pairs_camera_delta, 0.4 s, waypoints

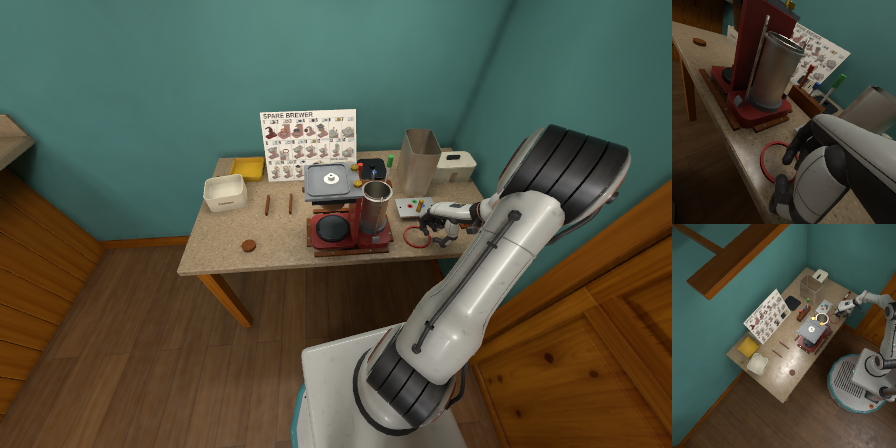R 345 53 911, -13 70 71, -56 -64 53, 8, tips 25 45 155, 25 87 157, 9 62 105, -14 57 94, -30 56 85. Base. Camera 786, 0 -64 -77

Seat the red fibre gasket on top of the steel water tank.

position x=+3 y=+24 z=+30 rotation rx=+0.4 ry=+0.8 rz=-0.2 grip=+1 thumb thumb_x=+0 thumb_y=-1 thumb_z=+0 index index_x=+0 index_y=+0 index_z=+0 middle middle_x=+0 middle_y=+0 middle_z=+0 ring ring_x=-1 ring_y=+0 ring_z=+0 little little_x=+0 little_y=+0 little_z=+0 | base forward=+0 left=+0 turn_left=+0.0
